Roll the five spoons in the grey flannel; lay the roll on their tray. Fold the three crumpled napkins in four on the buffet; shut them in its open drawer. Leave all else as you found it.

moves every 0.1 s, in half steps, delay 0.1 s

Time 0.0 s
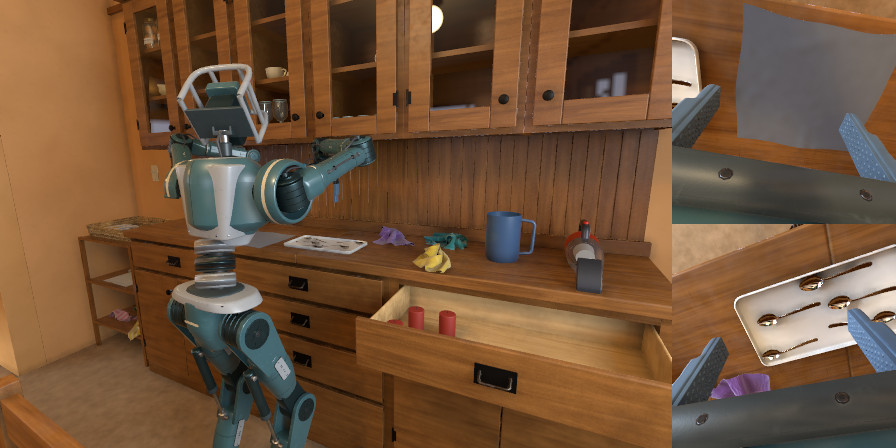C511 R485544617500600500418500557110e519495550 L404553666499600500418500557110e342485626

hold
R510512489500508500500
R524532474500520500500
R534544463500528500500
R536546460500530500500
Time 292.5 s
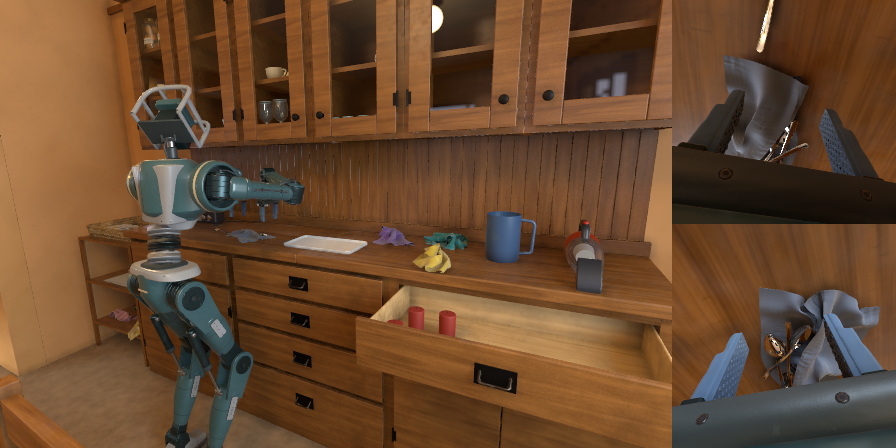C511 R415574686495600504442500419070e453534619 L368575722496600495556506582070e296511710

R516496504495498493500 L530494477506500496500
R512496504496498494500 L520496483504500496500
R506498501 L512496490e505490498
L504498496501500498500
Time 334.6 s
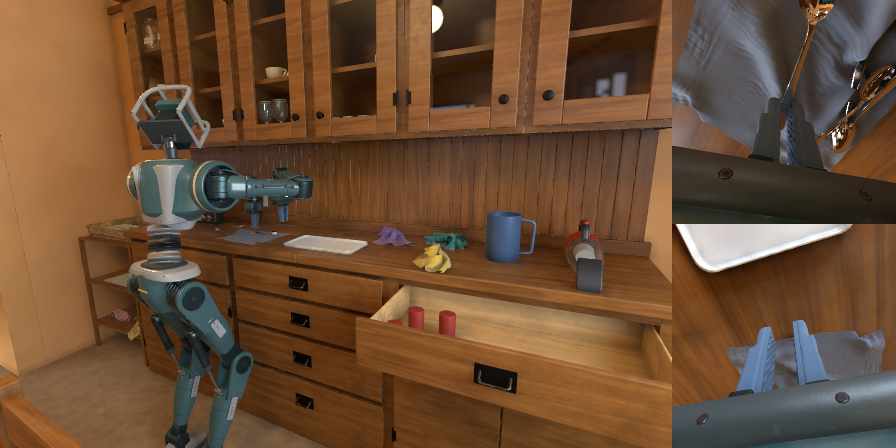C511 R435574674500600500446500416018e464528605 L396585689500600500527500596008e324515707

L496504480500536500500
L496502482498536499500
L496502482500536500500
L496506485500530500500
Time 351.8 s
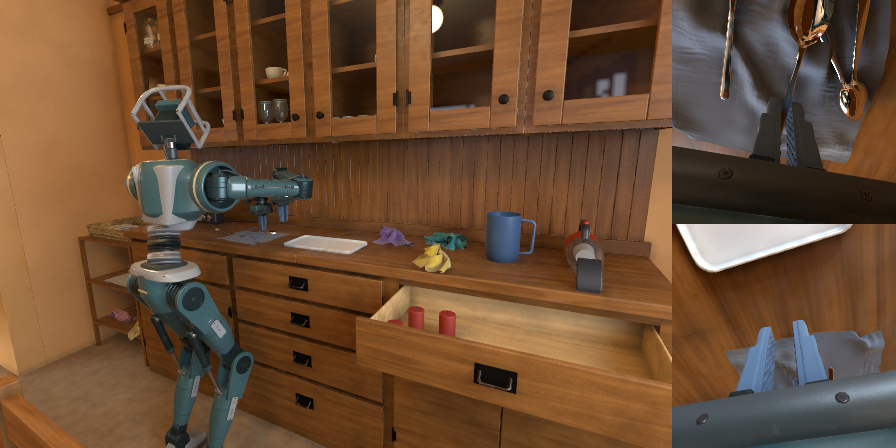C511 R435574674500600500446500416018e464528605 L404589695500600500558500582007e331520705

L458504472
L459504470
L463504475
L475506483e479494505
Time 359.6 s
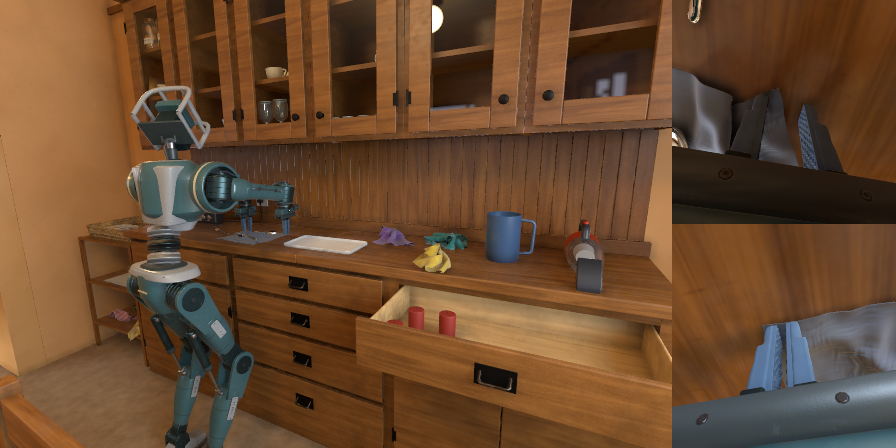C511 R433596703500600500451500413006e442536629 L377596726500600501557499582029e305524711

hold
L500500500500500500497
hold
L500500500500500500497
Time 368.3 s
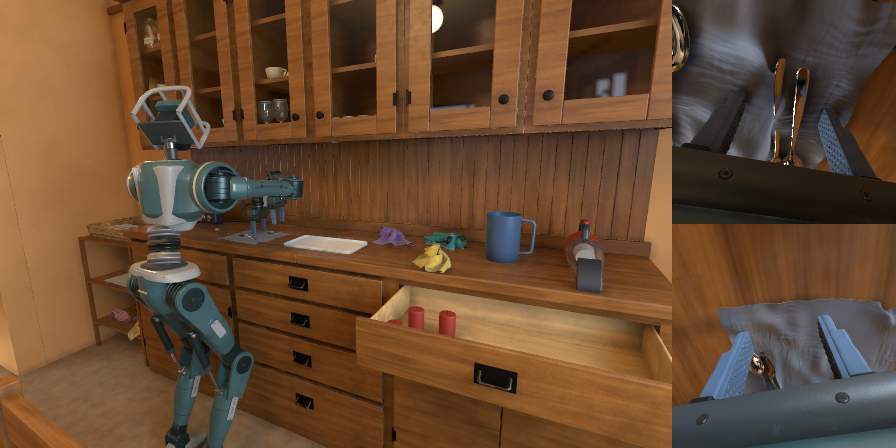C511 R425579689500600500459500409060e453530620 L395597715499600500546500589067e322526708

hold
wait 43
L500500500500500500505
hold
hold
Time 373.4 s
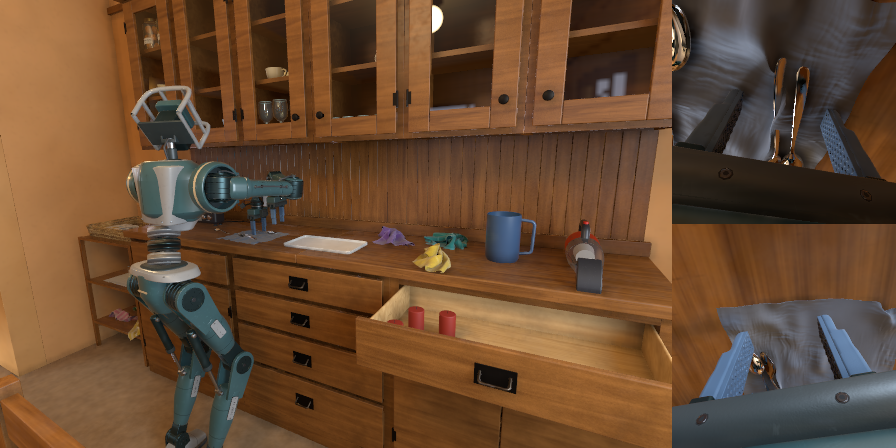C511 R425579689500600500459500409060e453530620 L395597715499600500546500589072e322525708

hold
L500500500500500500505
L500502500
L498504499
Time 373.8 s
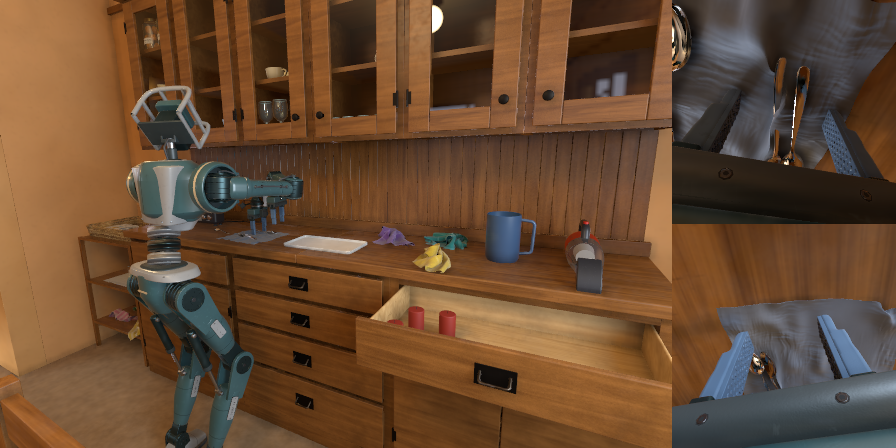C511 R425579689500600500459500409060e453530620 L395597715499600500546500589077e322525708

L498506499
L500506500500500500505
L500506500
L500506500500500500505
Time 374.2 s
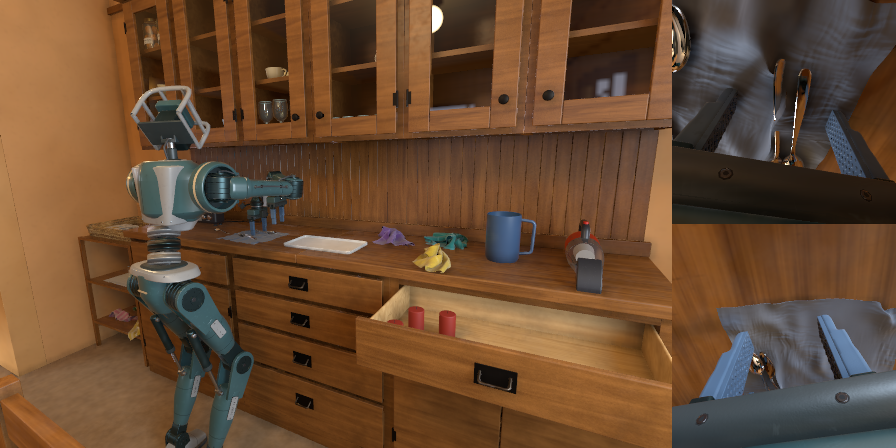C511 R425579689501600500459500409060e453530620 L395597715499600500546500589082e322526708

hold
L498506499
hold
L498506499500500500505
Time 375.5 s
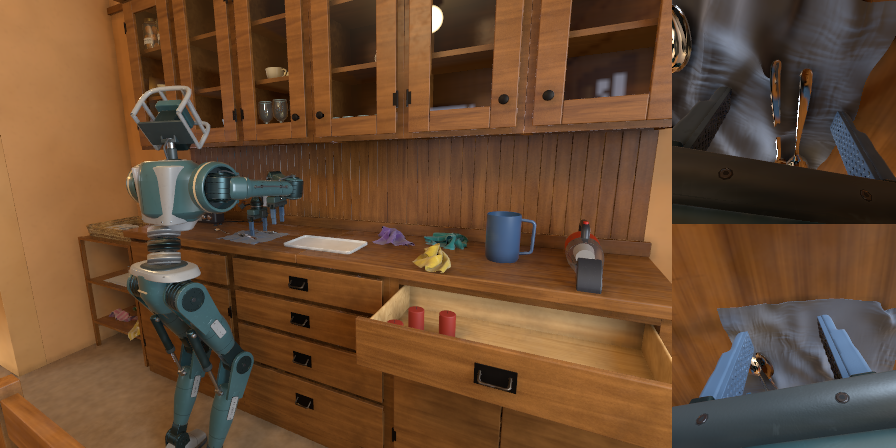C511 R425579689500600500459500409060e453530620 L395597714500600500546500589092e322526708

R496500507 L500492500
R491500513 L500478500
R487498518 L497466501500500500497
R484498519 L490466506500496500500
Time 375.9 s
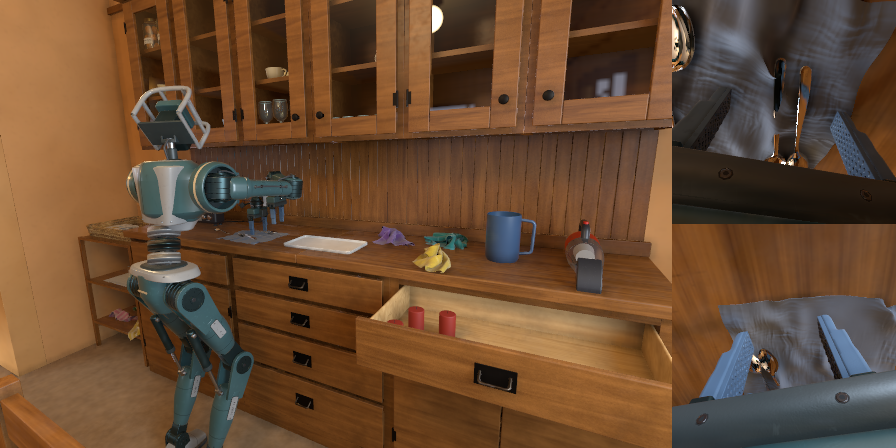C511 R425579691500600499459500409060e452529622 L395595714500600500546500589092e322525708

R484500519 L479468514500492500497
R482500522 L470466523500490500500
R479500523502500501500 L465464525500488500497
R480500521 L468466524500488500500
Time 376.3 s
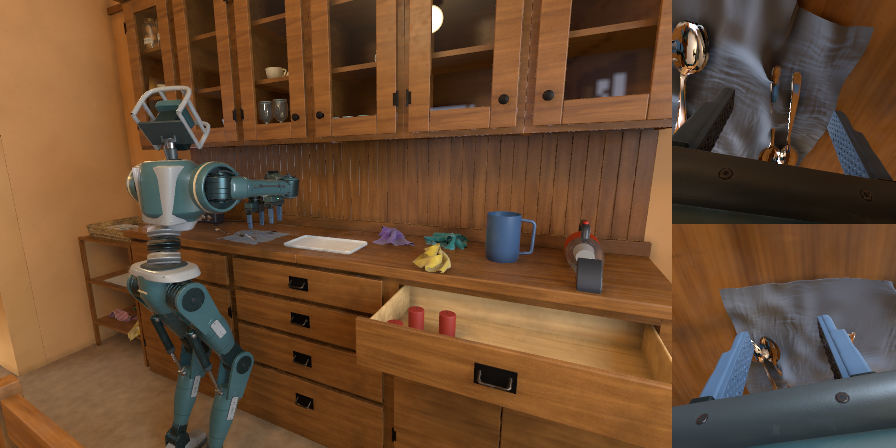C511 R421579695500600499459500409060e448529626 L391588717500600500541500591086e317521709

R485500517 L472474520500490500497
R491500513 L482482513500492500500
R494500508 L489488508500496500497
hold
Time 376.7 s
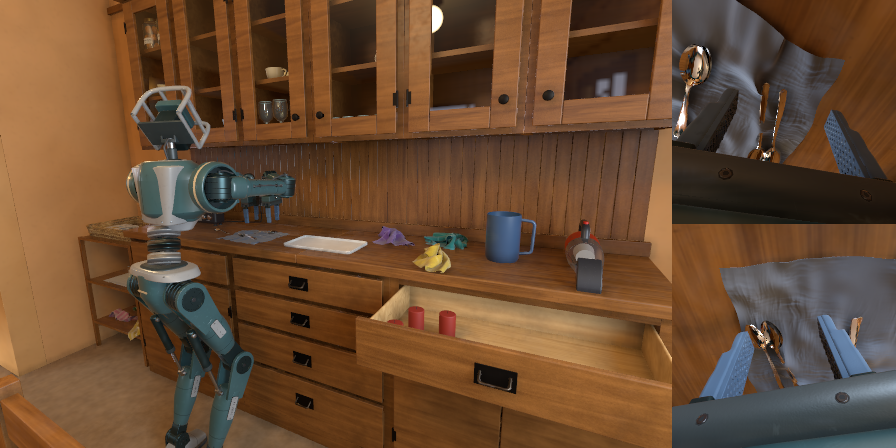C511 R418579699500600500459500409060e444529629 L385582722500600500534500594080e311519710

L497498501500500500497
hold
L500500500500500500497
hold
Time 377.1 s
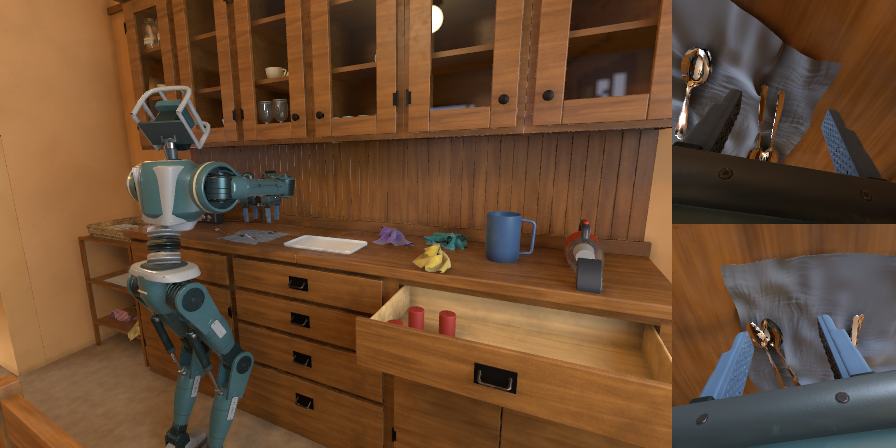C511 R417579700500600500459500409060e443529629 L384581722500600500534500594074e310518710

L500502500500500500497
hold
L500500500499500502497
hold
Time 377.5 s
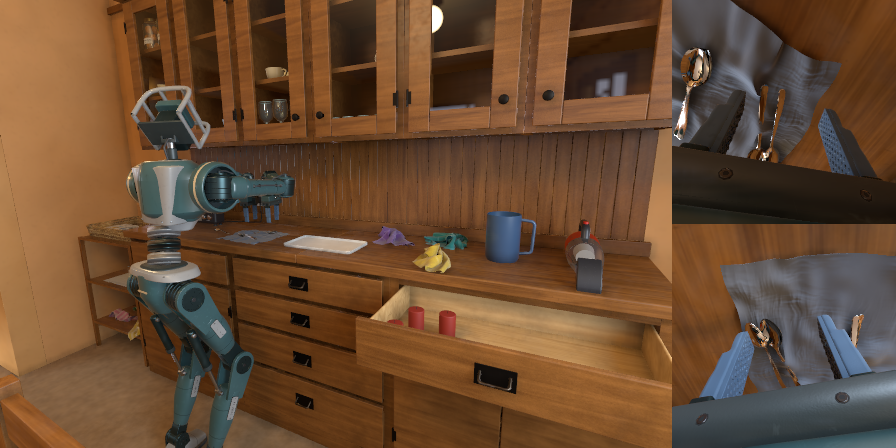C511 R417579700500600500459500409060e443529629 L384581722500600500534500594068e310519710

L502500501500500500497
R504500497 L504504500
R505500494 L508506497500498500497
R510502489 L517512493
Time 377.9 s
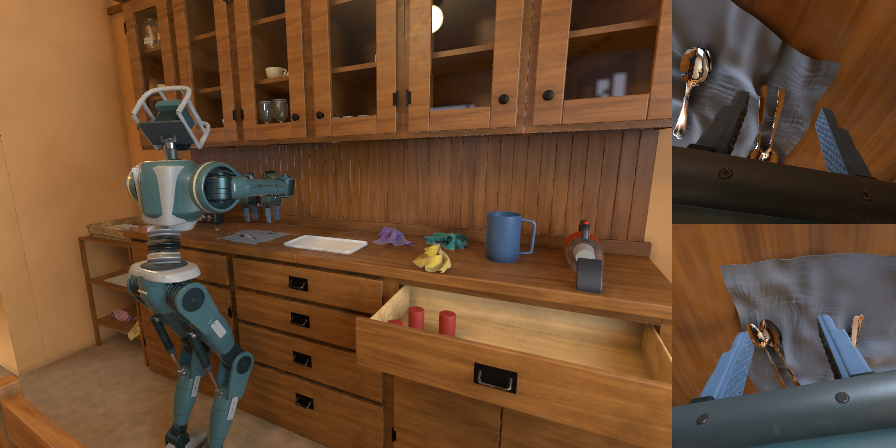C511 R418579699500600500459500409060e444529629 L385581722500600500534500594062e311519710

R515502483 L525518490500498500497e524504496
R520500479498500499500 L532522489498496499500e530506495
R521500477 L535524488498496499497e537510494
R518500478 L530524490500496500500
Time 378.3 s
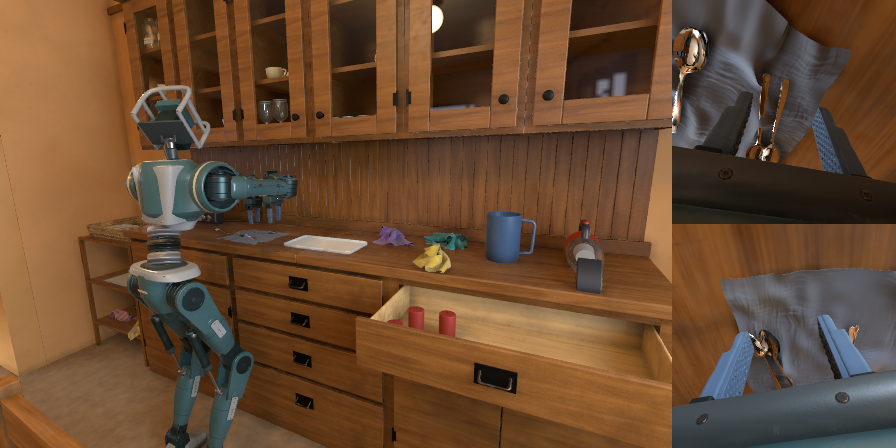C511 R421579696500600500459500409060e447529626 L390585720500600499532501595056e316520709

R514500480 L521520493500498500497
R513500484 L513520497
R513500484 L504520500501498498497
R511500488 L500518500
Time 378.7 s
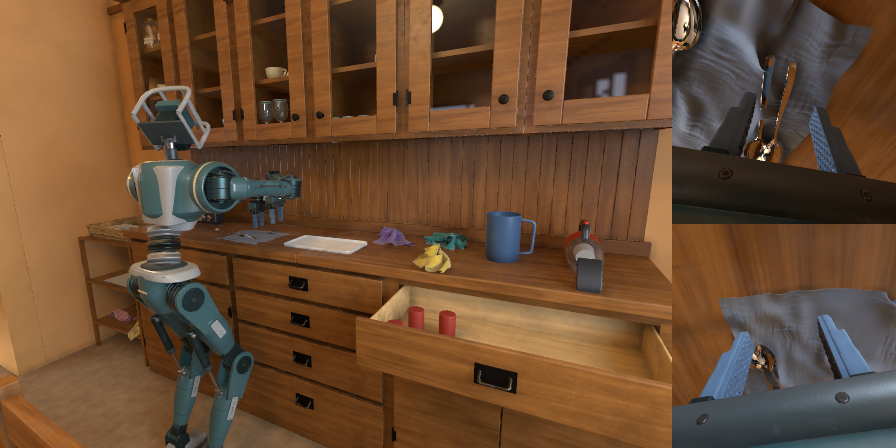C511 R424579692501600500459500409060e451529622 L394590719499600499530501595050e321522708

R507500490 L498514499500500500497
R503500495
L500502500500500500497
hold
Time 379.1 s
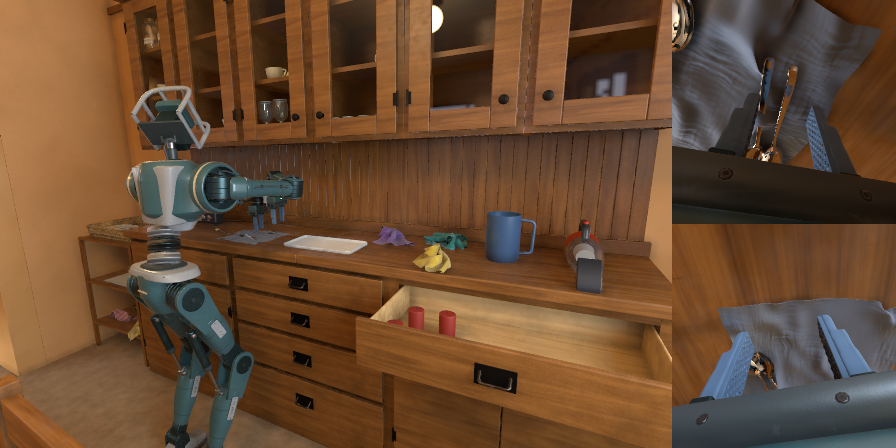C511 R426579690500600500459500409060e453529620 L394593719500600499530501596044e321524708

L500500500500500500497
hold
L500500500500500500497
hold
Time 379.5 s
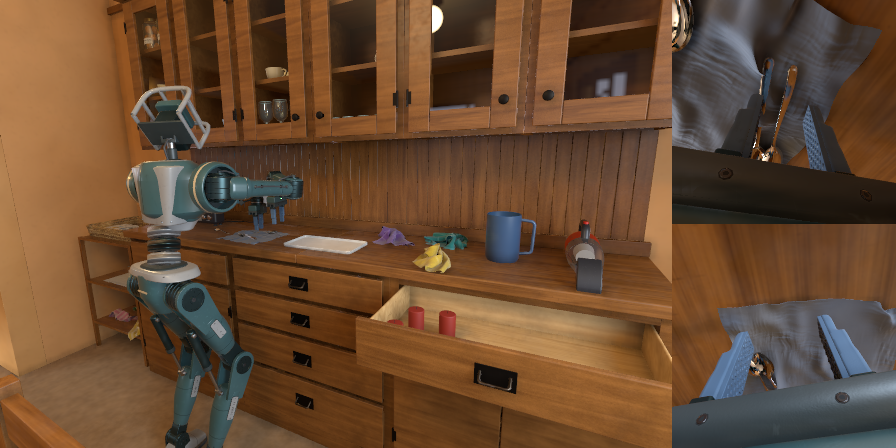C511 R426579689500600499459500409060e453530620 L394593719500600499529501596038e321524708

L500500500500500500497
hold
L500500500500500500497
hold
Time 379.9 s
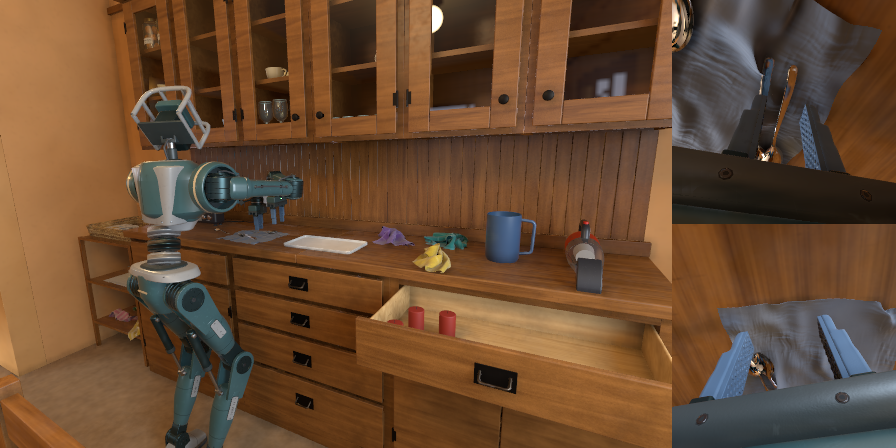C511 R426579689501600499459500409060e453529620 L394593719500600499529501596032e321524708

L500500500500500500497
hold
L502500501500500500497
hold
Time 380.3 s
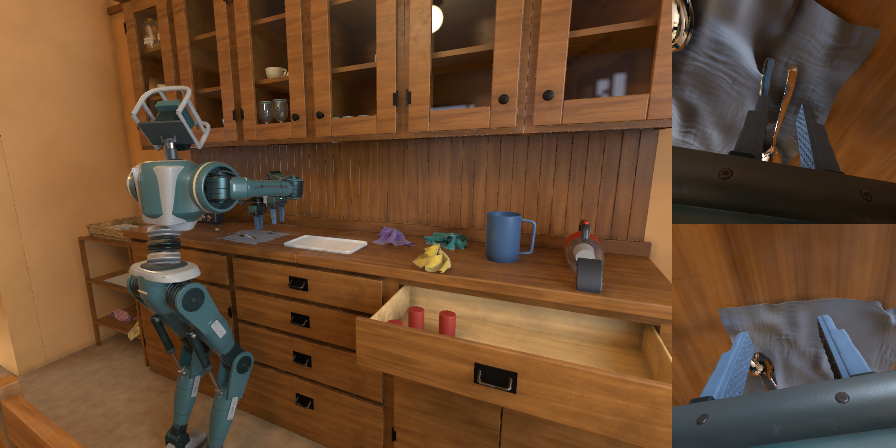C511 R426579689501600499459500409060e453529620 L394593719500600499529501596026e321524708

L500500500500500500497
L497502501
L497504501502500501497
L497506501
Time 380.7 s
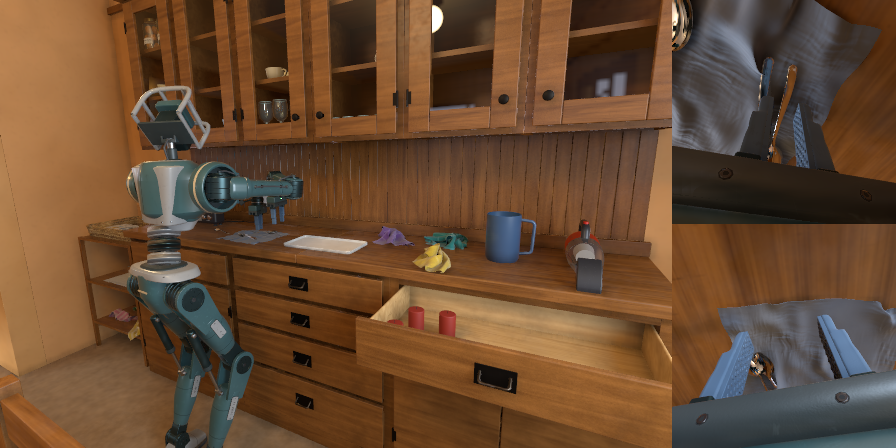C511 R426579689501600499459500409060e453529620 L394593719500600499529501596020e321524708

L498506499500502500500
L497506501
L499506502
L500506500
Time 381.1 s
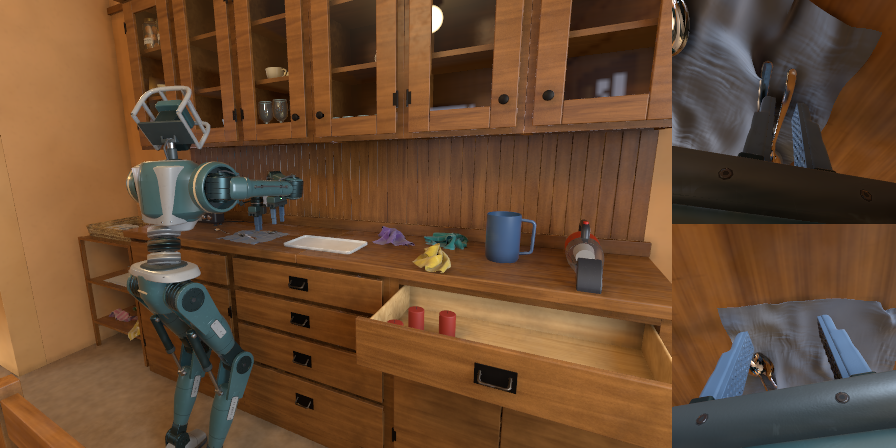C511 R426579689501600499459500409060e453529620 L394594719500600500530500595017e321525708

L500508500
L500510500
L500510500
L500508500
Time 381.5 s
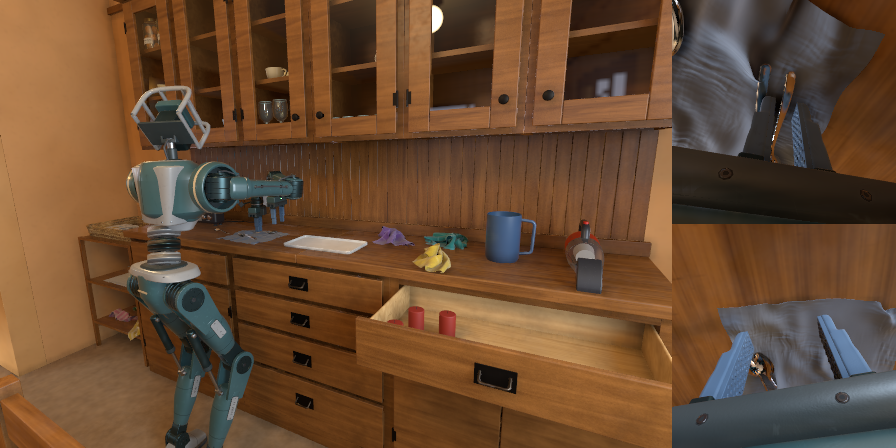C511 R426579689501600499459500409060e453529620 L394596719500600500530500595017e321526708

L500500500
hold
hold
hold
hold
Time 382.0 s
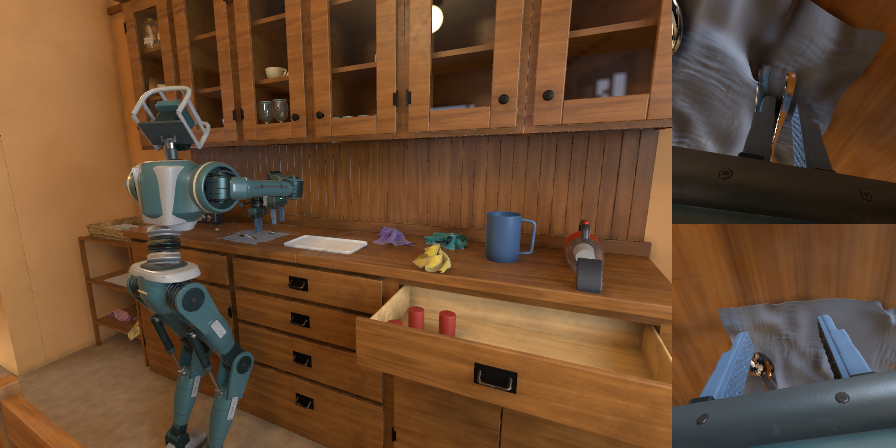C511 R426579689501600499459500409060e453529620 L394596719500600500530500595017e321526708

hold
L500500500500500500497
hold
L498500499501500498497
L500500500503500499497
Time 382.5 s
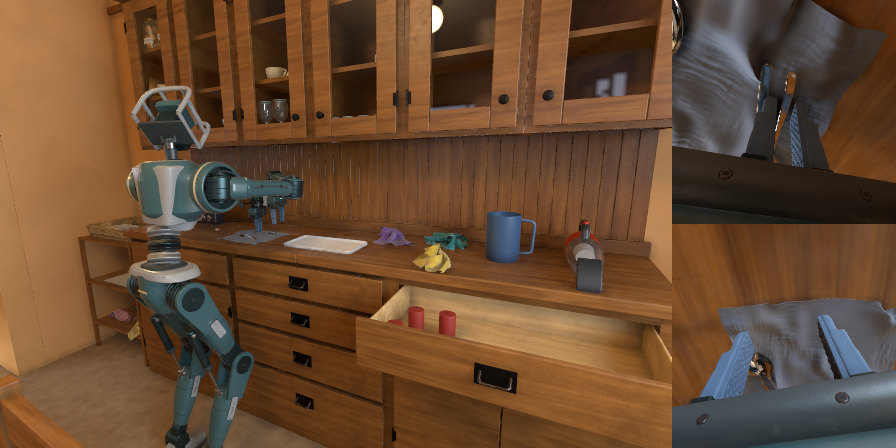C511 R426579689501600499459500409060e453529620 L394596719500600500530500595014e321526708

L500500500502500501497
L500500500500500500497
hold
L499500502500500500497
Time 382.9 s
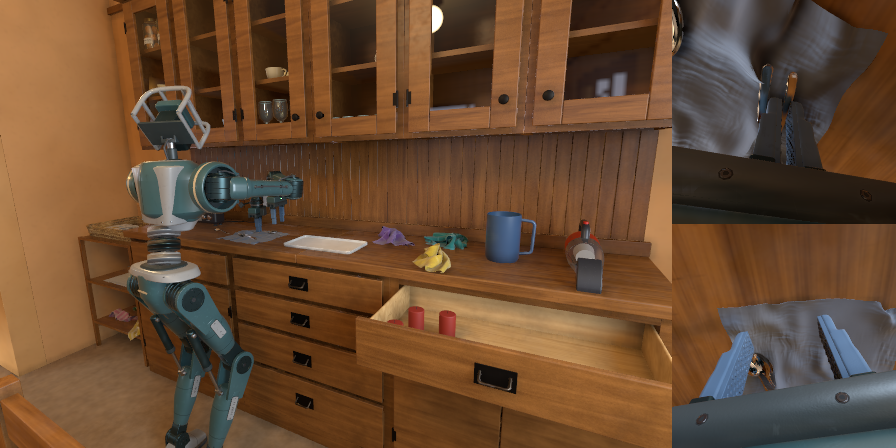C511 R426579689500600499459500409060e453529620 L394596719500600501530499595006e321526708

hold
L500502500
hold
hold
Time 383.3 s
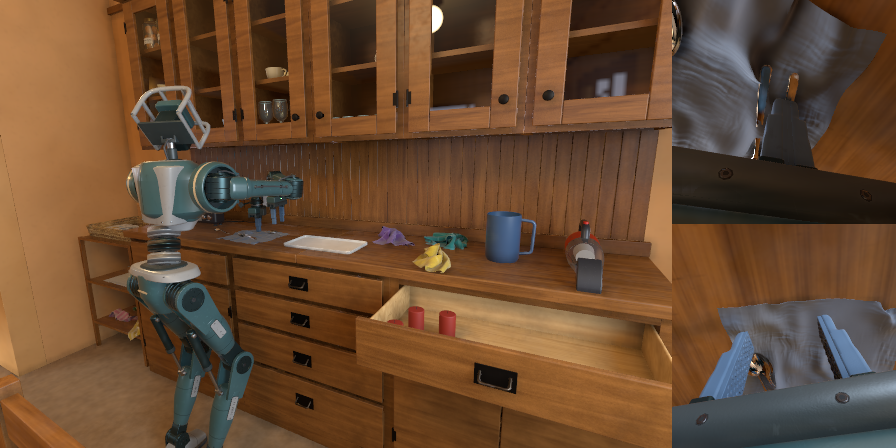C511 R426579689501600499459500409060e453529620 L394596719500600501530499595000e321526708

hold
hold
L502496501
L501492503
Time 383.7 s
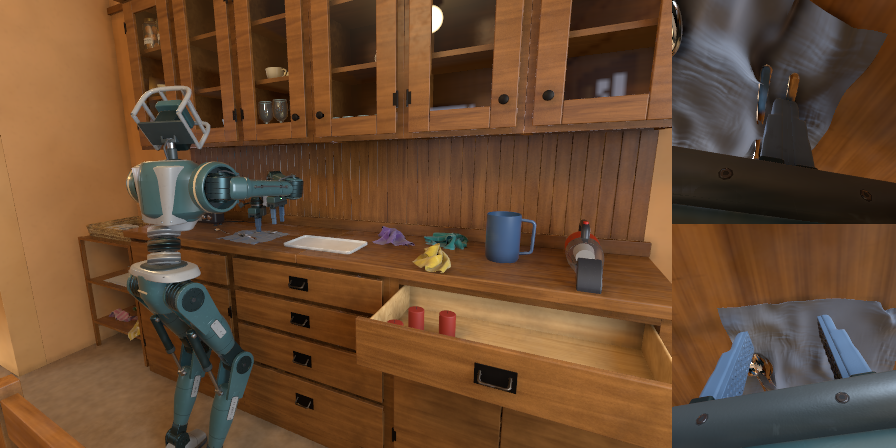C511 R426579689501600499459500409060e453529620 L394596719500600501530499595000e321526708

L503488504
L503488504
L502484501
L502478501
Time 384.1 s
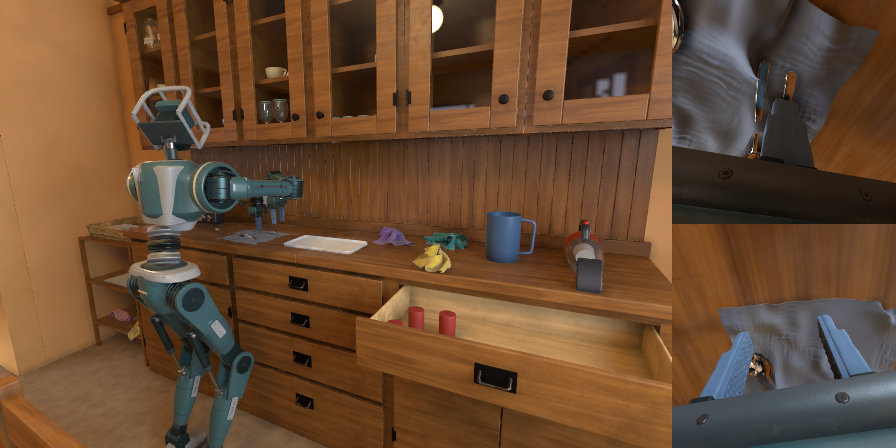C511 R426579689501600499459500409060e453529620 L394594720500600501530499595000e321525708

L502476501
L501476503
L499480502
L500486500
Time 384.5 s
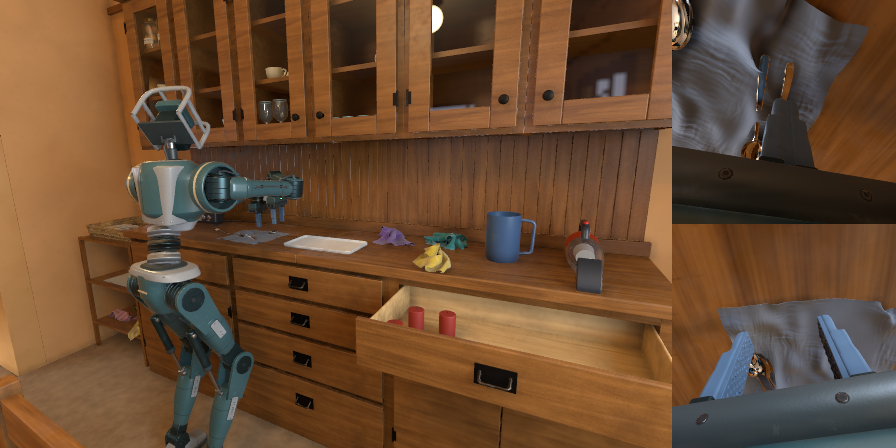C511 R426579689501600499459500409060e453529620 L394589720500600501530499595000e321523708

hold
hold
hold
L500504500500500500515
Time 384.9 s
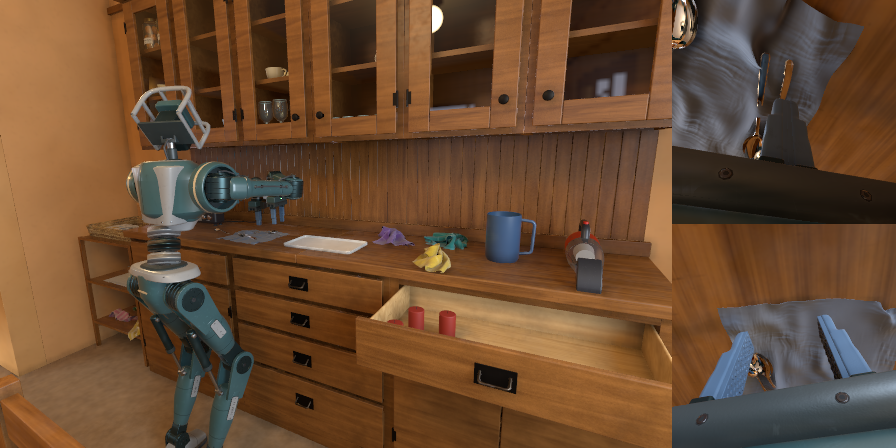C511 R426579689501600499459500409060e453529620 L394587720500600501530500595000e321522708

L500508500
L500510500
L498510499
L498512499
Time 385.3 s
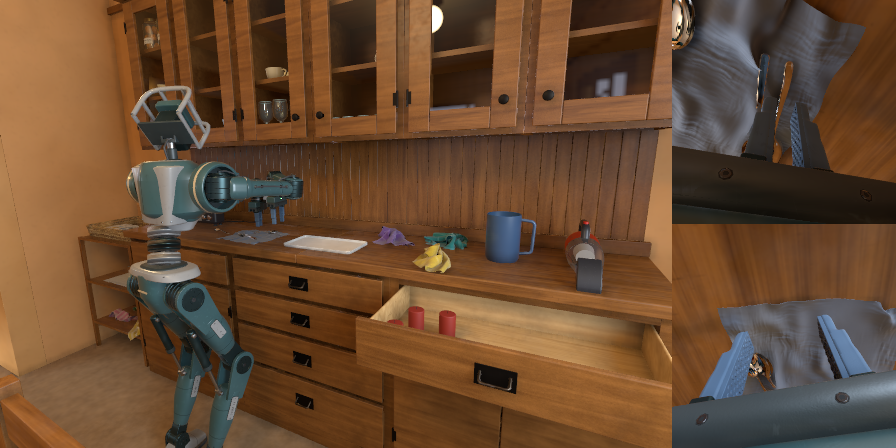C511 R426579689501600499459500409060e453529620 L394589720500600501530499595015e321523708

L498512499
L501512498
L501510498
L498510499
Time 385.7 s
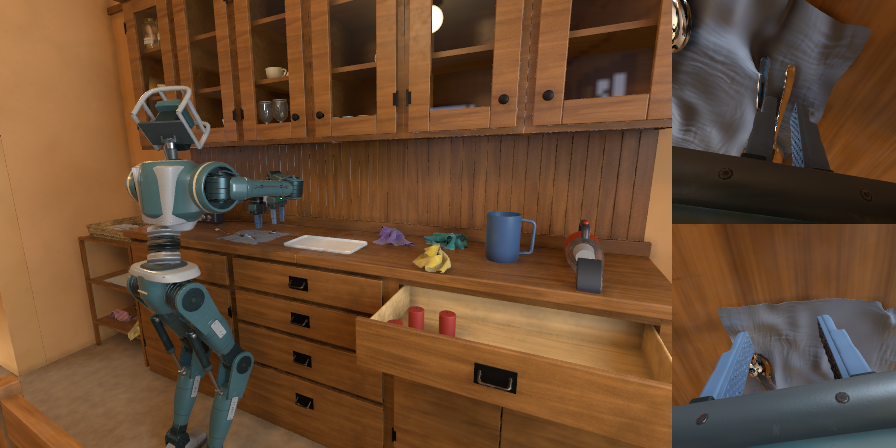C511 R426579689501600499459500409060e453529620 L394591720500600500530500595015e321524708

L498510499497498501500
hold
L501502498500500500500
L500500500
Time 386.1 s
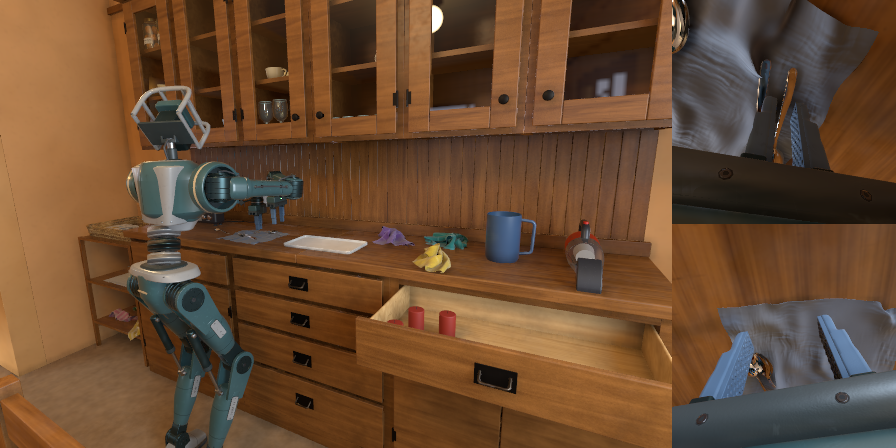C511 R426579690501600499459500409060e453529620 L394593719500600499529501596015e321525708

hold
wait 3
L500504500
L500508500
L500510500
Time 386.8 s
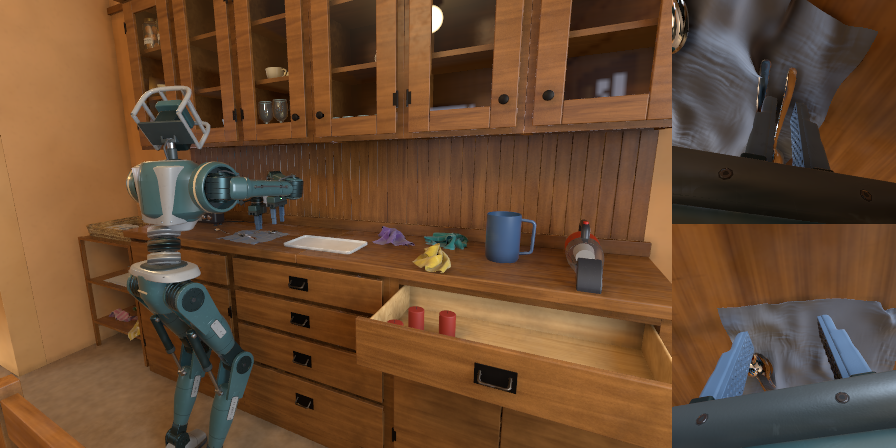C511 R426579689501600499459500409060e453529620 L394593720500600500530500595015e321525708

L500508500
L500508500
L502508501
L502508501
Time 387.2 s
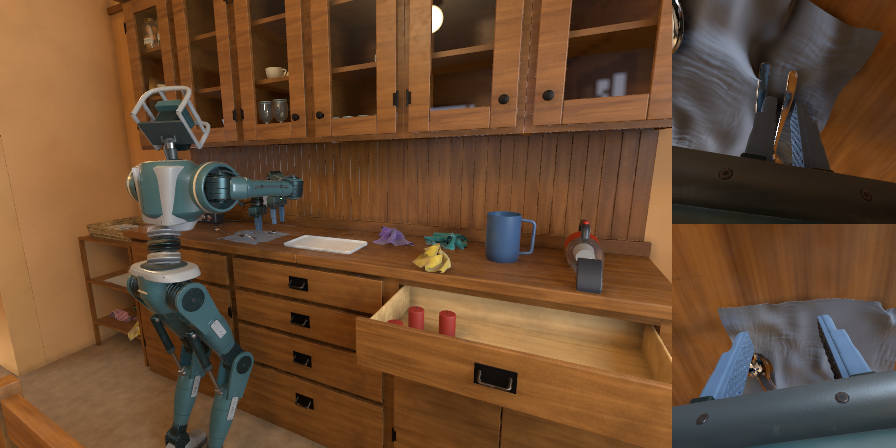C511 R426579689501600499459500409060e453529620 L394595719500600500530500595015e321526708

L500508500
L499508502
L499506502
hold
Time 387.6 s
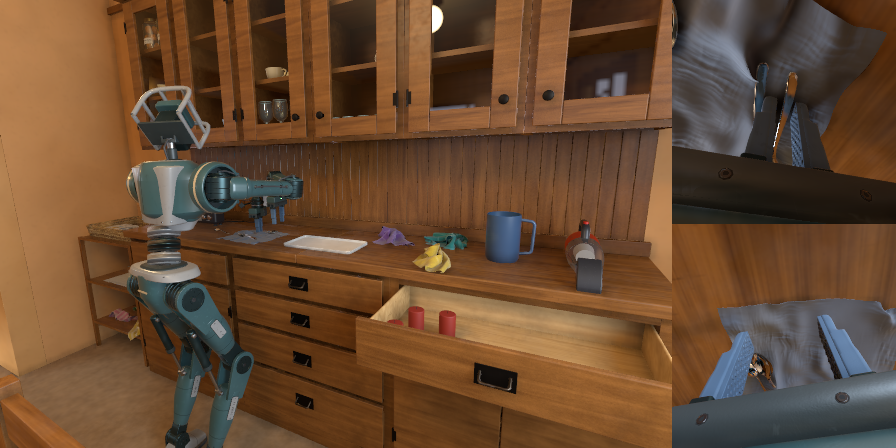C511 R426579689501600499459500409060e453529620 L394597720500600500530500595015e321527708

hold
L501500498500500500497
L501500498500500500492
L500500500500500500492
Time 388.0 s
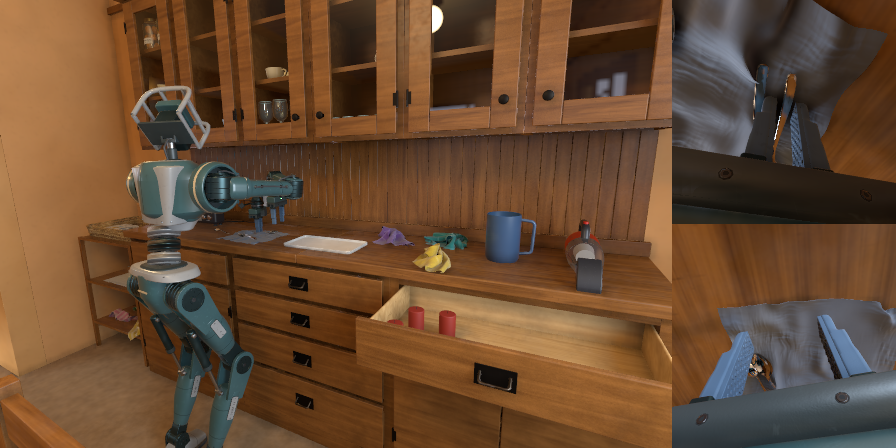C511 R426579689501600499459500409060e453529620 L394597720500600500530500595015e321527708

L500500500500500500492
hold
hold
L500500500500500500507
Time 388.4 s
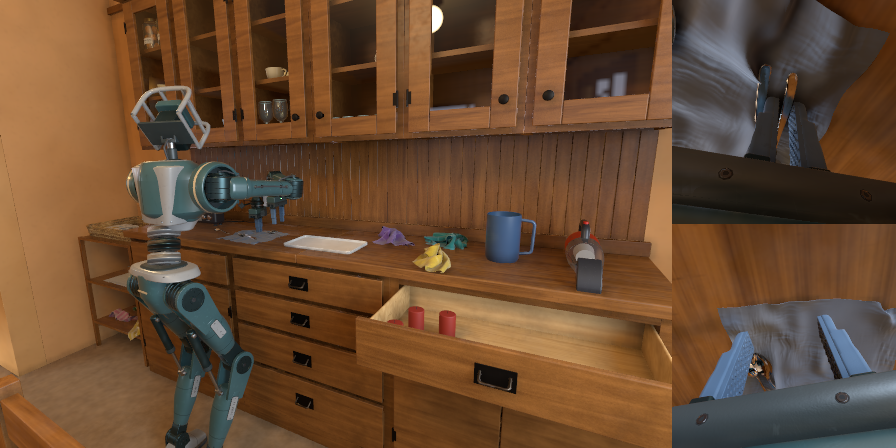C511 R426579689501600499459500409060e453529620 L394597720500600500530500595008e321527708

hold
hold
hold
hold
